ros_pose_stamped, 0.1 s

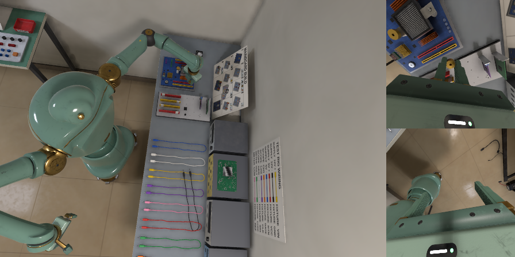R 300 -457 276, 0 0 -100, 0 -100 0, 110. L 441 544 109, 0 0 -100, 94 -34 0, 20. Base. Camera 602 -193 1371, -1 34 -94, 90 42 14
right_pose: {position: {x: 0.2998, y: -0.4575, z: 0.2762}, orientation: {x: -1.000, y: 0.000, z: 0.001, w: 0.000}}
right_gripper: {position: 0.1100}
left_pose: {position: {x: 0.4408, y: 0.5436, z: 0.1087}, orientation: {x: 0.820, y: 0.572, z: 0.000, w: 0.002}}
left_gripper: {position: 0.0196}
base: {forward: 0.0000, left: 0.0000, turn_left: 0.000}

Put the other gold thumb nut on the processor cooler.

left_pose: {position: {x: 0.4265, y: 0.5951, z: 0.1145}, orientation: {x: 0.764, y: 0.645, z: 0.004, w: -0.002}}
left_gripper: {position: 0.0098}
